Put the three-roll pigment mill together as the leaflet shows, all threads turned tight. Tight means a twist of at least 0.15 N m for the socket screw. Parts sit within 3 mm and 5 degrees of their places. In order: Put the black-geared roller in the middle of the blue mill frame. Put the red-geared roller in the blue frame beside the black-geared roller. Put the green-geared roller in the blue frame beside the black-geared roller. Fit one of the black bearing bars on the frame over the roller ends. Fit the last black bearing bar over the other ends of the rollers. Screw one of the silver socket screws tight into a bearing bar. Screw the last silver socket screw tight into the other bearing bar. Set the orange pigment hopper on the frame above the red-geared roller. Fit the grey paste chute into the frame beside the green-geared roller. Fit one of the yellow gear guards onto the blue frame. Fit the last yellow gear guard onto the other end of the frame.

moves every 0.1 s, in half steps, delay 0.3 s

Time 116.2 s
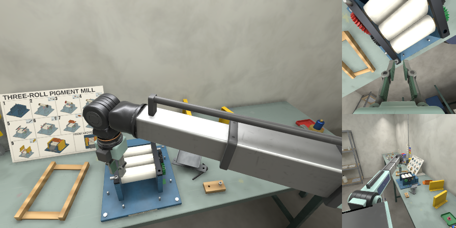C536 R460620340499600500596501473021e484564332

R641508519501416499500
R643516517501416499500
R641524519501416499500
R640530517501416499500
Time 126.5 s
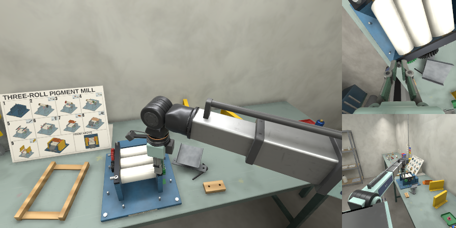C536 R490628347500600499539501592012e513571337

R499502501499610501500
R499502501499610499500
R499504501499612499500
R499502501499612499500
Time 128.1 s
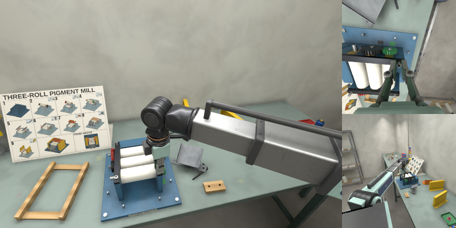C536 R490628347499600500520500402012e513571337

hold
hold
hold
hold
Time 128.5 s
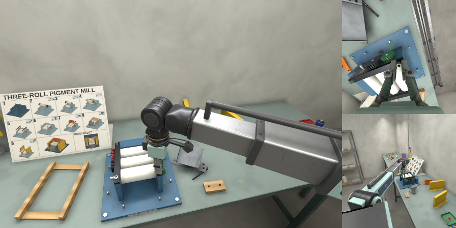C536 R490628347499600500481500402012e513571337

R501502501500452500510
R501502501500406500509
R501502501500370500500
R500502500501356499500
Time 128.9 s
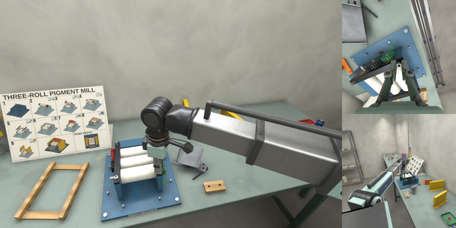C536 R490628347499600500484500401012e513571337

R499500499501354499500
R499500499501354499500
R500500500501354499500
R500500500501352499500
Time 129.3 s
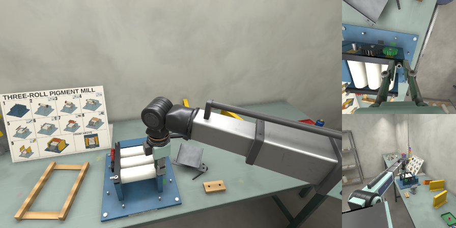C536 R490628347499600500557500418021e513572337

R500498500500352500500
R500498500500352500500
R500498500500354500500
R500500500503354500500
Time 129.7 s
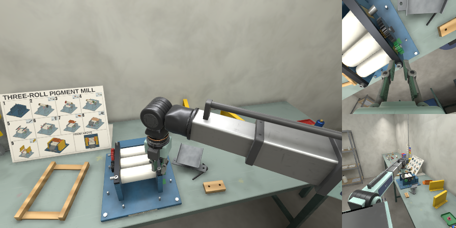C536 R490628347500600501599500488021e513572337

R500500500503354500500
R500500500503354500500
R500500500501354499500
R499500501501354499500
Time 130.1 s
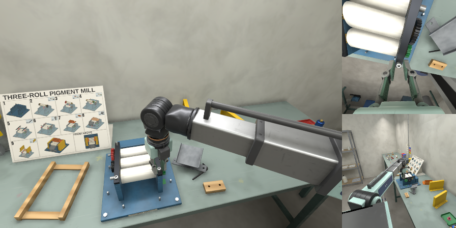C536 R490628347499600501576500565021e513571337

R500500500501352499500
R500500500501352499500
R500500500500354500500
R500500500500354500500
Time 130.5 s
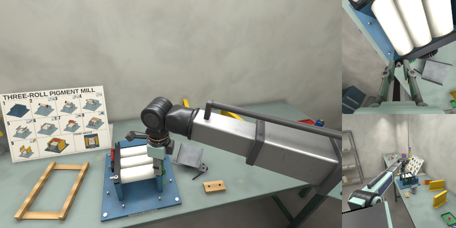C536 R490628347499600501503499600021e513571337

R500500500500354500500
R500498500503354500500
R500498500503354500500
R500500500503352500500
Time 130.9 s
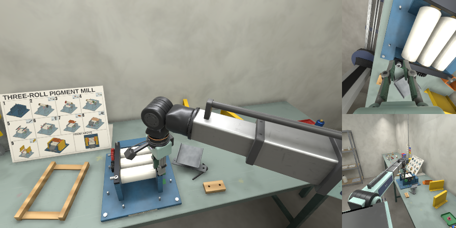C536 R490628347499600500428499569021e514571337

R500500500501352499500
R500500500501352499500
R500500500500354500500
R500500500500362500500
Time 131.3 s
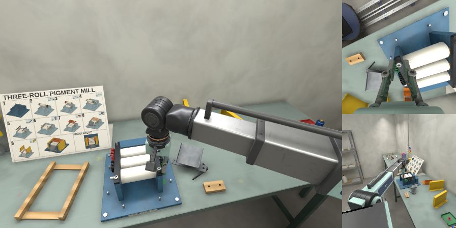C536 R490628347499600500400499492021e514571337

R500500500500400500500
R500500500500452500479
R500500500500526500500
R500500500500586500500
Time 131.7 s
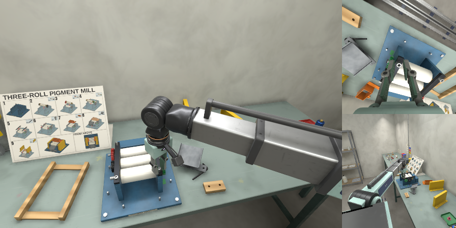C536 R490628347499600500434499425021e513571337

R500500500500624500500
R500500500500640500500
R500500500499644501500
R500500500499646501500
